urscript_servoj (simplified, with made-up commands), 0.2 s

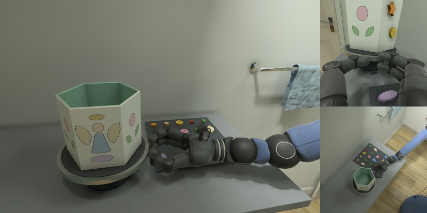R joints 31 52 -78 101 19 18 138, 720 -81 82, 55 83 0, 83 -55 0, 20, tips 0 -22 158, 15 20 160, -15 21 161. Torso joints 827. Camera 346 129 408, 76 -50 -42, -54 -84 2
servoj([0.5465, 0.8991, -1.3600, 1.7572, 0.3265, 0.3194, 2.4172])
rq_move(222)
set_thumb([0.000, -0.022, 0.158])
set_index([0.015, 0.020, 0.160])
set_middle([-0.015, 0.021, 0.161])
set_torso([0.827])

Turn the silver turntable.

servoj([0.6332, 0.8841, -1.3715, 1.6471, 0.2068, 0.4990, 2.4622])
set_thumb([0.000, -0.022, 0.159])
set_middle([-0.015, 0.020, 0.160])
